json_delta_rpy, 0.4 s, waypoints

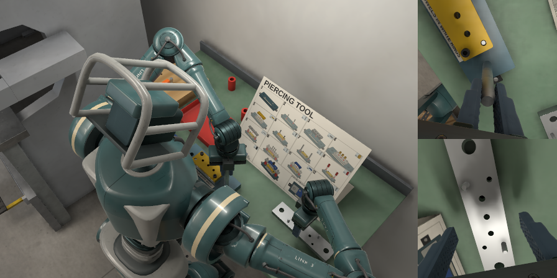R 323 -332 57, 0 -1 -100, -99 13 0, 76. L 283 -48 123, 1 0 -100, 69 -72 0, 15. Base. Camera -225 -448 1160, 44 41 -80, 66 -75 -2

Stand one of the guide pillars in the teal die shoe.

{"right": {"position": {"x": 0.2, "y": -0.1, "z": -0.1}}, "left": {"position": {"x": 0.0, "y": 0.0, "z": -14.6}, "grip": 0.00}, "base": {"forward": 0.0, "left": 0.2, "turn_left": 0.0}}
